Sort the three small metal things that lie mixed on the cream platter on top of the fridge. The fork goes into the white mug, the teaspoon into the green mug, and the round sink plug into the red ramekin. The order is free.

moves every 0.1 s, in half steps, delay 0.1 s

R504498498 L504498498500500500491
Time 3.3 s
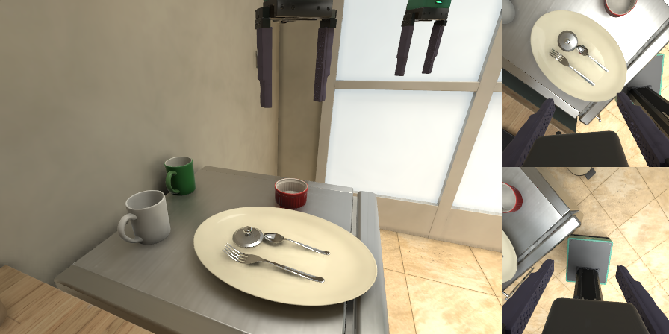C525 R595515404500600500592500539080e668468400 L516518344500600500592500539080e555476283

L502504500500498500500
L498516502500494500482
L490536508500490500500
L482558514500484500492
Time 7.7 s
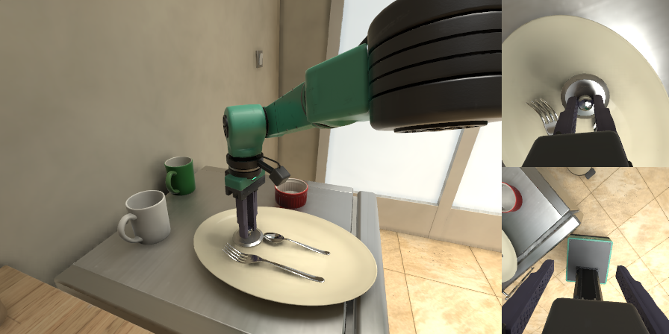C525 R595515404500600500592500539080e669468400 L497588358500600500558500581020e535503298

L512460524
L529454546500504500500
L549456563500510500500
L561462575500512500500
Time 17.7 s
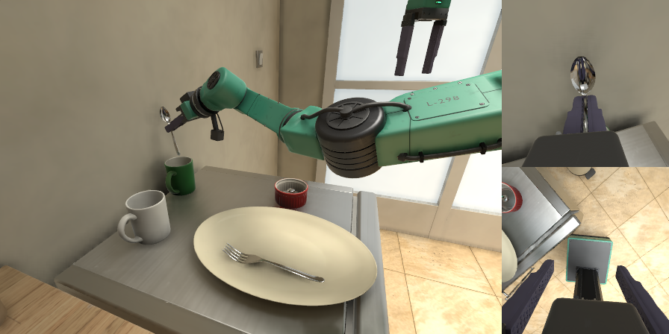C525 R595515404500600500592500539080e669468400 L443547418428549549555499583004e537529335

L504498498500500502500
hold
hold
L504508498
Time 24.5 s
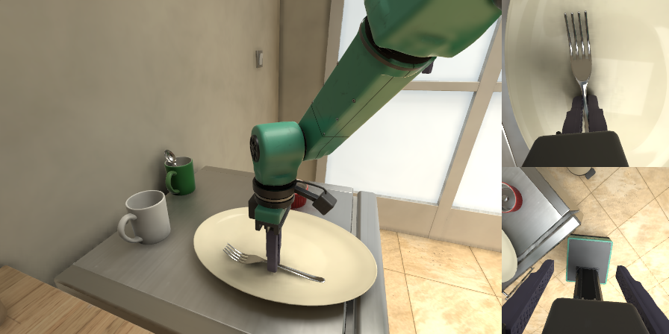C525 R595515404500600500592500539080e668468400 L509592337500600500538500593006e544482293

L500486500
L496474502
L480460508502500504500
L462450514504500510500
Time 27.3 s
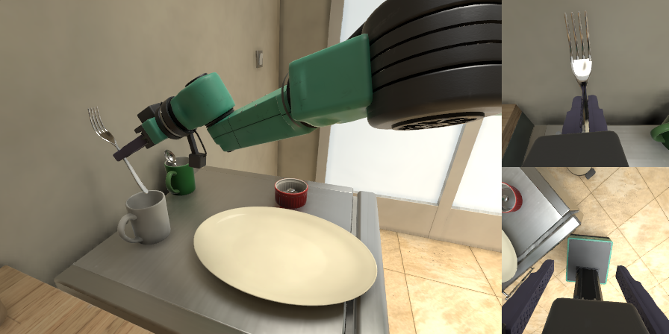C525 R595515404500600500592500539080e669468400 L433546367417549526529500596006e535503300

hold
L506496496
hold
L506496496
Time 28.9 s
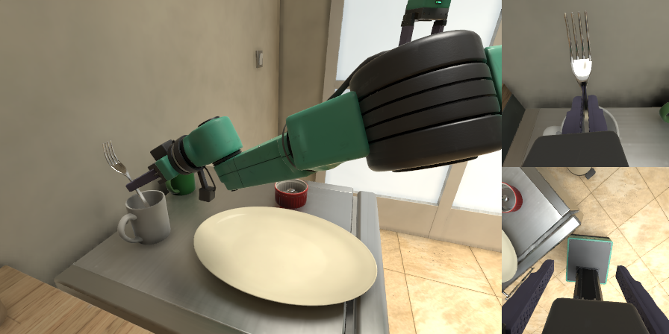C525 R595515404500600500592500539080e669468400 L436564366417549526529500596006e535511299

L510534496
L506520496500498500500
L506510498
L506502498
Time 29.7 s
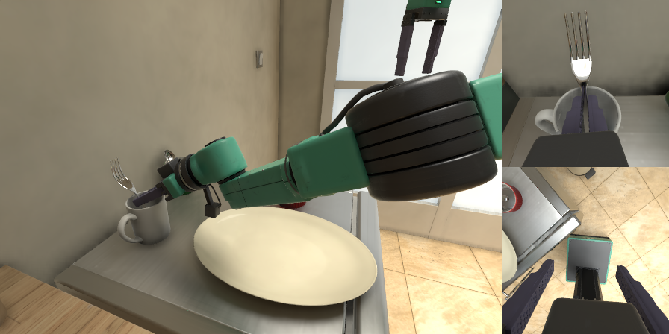C525 R595515404500600500592500539080e669468400 L437572366417549525529500596006e535518300

hold
hold
hold
hold
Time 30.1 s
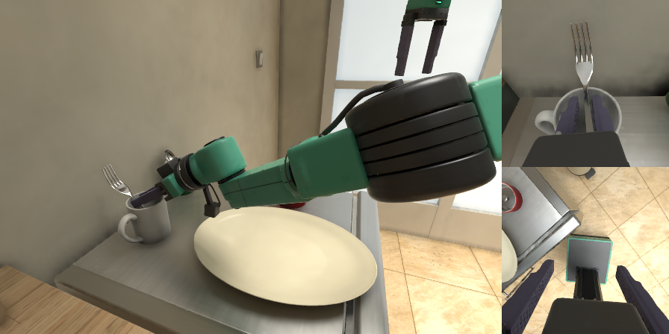C525 R595515404500600500592500539080e669468400 L437572366417550525529500596016e535518300

L512490494
L522482492
L538468492500502500500
L554456487500502500527
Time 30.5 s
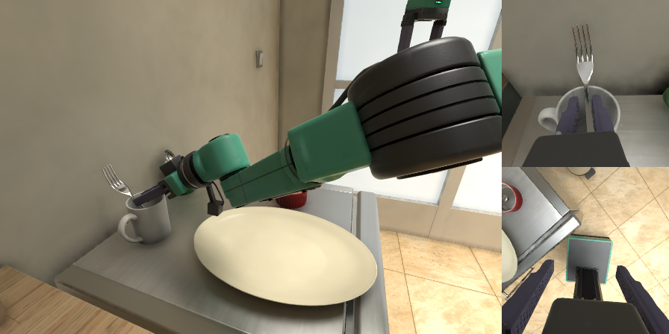C525 R595515404500600500592500539080e669468400 L440570365417549525529500596016e535513299

L564444481
L568436475500500498540
L568434475500498498536e542404492
L566434477500498500523e546416491
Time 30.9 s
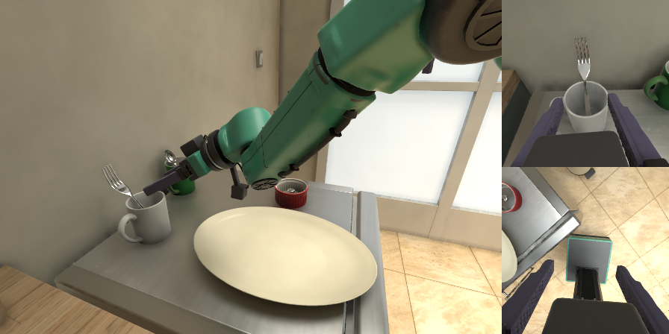C525 R595515404500600499592500539080e669468400 L453558361417549526529500596068e539489298

L556444481e544434489
L544454485
L530468490
L520480494
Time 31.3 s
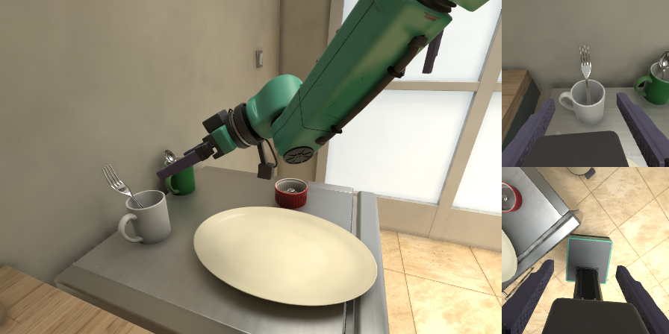C525 R595515404500600499592500539080e668468400 L464547358417549525529500596079e548474296

L510490498
hold
hold
hold
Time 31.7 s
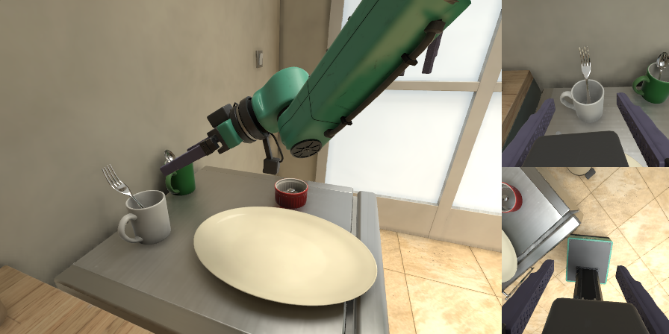C525 R595515404500600500592500539080e668468400 L465545357417549525529500596079e551471295

hold
hold
hold
L502498500
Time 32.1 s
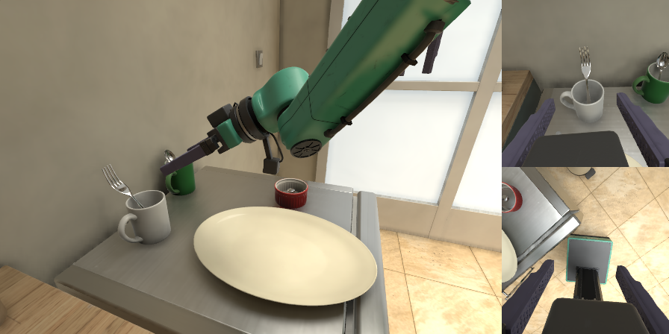C525 R595515404500600500592500539080e668468400 L465545357417549525529500596079e551471295

hold
hold
hold
hold
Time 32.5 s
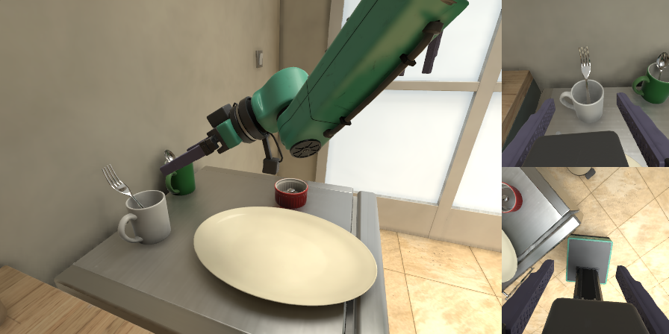C525 R595515404500600500592500539080e668468400 L465545358417549525529500596079e550471295

hold
hold
hold
hold
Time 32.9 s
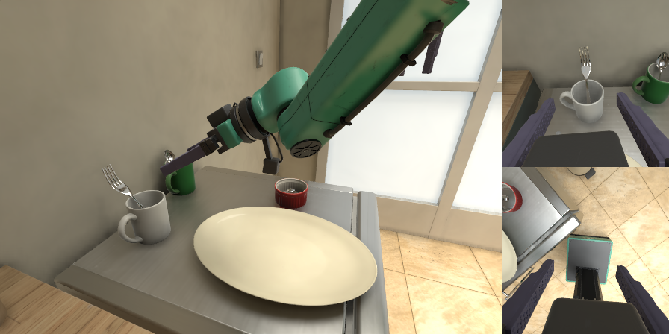C525 R595515404500600500592500539080e668468400 L465545358417549525529500596079e550471295

hold
hold
hold
hold
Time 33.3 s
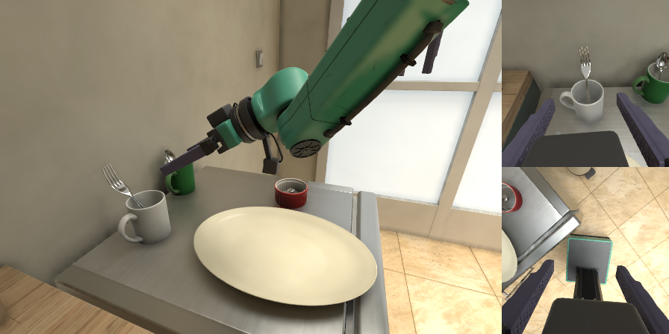C525 R595515404500600500592500539080e668468400 L465545358417549525529500596079e550471295

hold
hold
hold
hold
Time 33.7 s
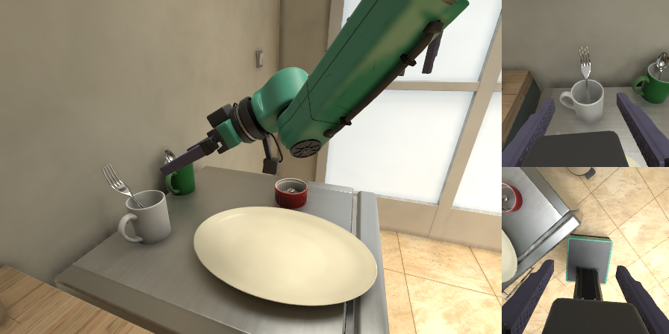C525 R595515404500600500592500539080e668468400 L465545358417549525529500596079e550471295

done
